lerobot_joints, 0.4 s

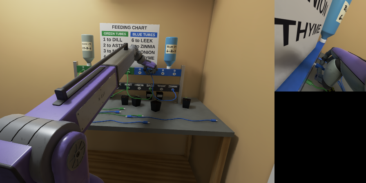R joints -12 104 278 -42 -76 83, 902 59 227, 37 -1 -93, 40 -90 17, 0, tips 18 35 106, 19 56 103, 7 32 74, -8 28 70, -16 29 62. Torso joints 570. Base. Camera -89 -281 402, 87 40 -28, 42 -91 3
{"j1.pos": -12.1, "j2.pos": 103.8, "j3.pos": 278.2, "j4.pos": -42.1, "j5.pos": -76.0, "j6.pos": 83.3, "grip.pos": 0, "thumb_x.pos": 17.6, "thumb_y.pos": 35.3, "thumb_z.pos": 105.9, "index_x.pos": 19.4, "index_y.pos": 56.2, "index_z.pos": 103.0, "middle_x.pos": 6.8, "middle_y.pos": 31.8, "middle_z.pos": 73.8, "ring_x.pos": -7.6, "ring_y.pos": 28.2, "ring_z.pos": 69.6, "little_x.pos": -16.1, "little_y.pos": 29.4, "little_z.pos": 61.8, "t1.pos": 570.2, "forward.pos": 0.0, "left.pos": 0.0, "turn_left.pos": 0.0}

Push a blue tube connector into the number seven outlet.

{"j1.pos": -12.4, "j2.pos": 103.4, "j3.pos": 286.2, "j4.pos": -42.2, "j5.pos": -75.9, "j6.pos": 83.7, "grip.pos": 0, "thumb_x.pos": 20.4, "thumb_y.pos": 56.0, "thumb_z.pos": 90.6, "index_x.pos": 23.3, "index_y.pos": 39.1, "index_z.pos": 89.6, "middle_x.pos": 6.7, "middle_y.pos": 31.9, "middle_z.pos": 74.2, "ring_x.pos": -8.1, "ring_y.pos": 28.2, "ring_z.pos": 67.0, "little_x.pos": -14.8, "little_y.pos": 29.8, "little_z.pos": 64.5, "t1.pos": 570.2, "forward.pos": -0.2, "left.pos": -0.1, "turn_left.pos": 0.0}
